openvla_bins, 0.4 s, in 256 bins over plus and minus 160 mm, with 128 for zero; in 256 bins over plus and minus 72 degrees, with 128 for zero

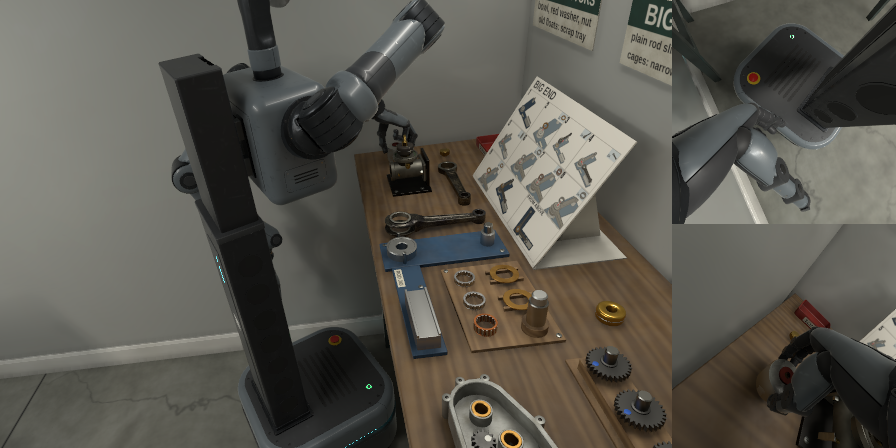R 184 -237 1410, 12 84 53, 98 -18 6, 50, tips 16 13 124, 27 80 125, 6 80 124, -13 42 57. L -267 257 1566, -56 83 6, -81 -53 -25, 96, tips 17 13 122, 29 -106 123, 6 -107 125, -18 -107 121. Base. Camera 1501, -12 -83 -54

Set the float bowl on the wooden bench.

129 137 135 128 128 128 95 128 128 128 128 128 128 128 128 128 128 128 128 128 128 128 128 128 128 255 128 128 128 128 128 128 128 128 128 128 128 128 128 128 128
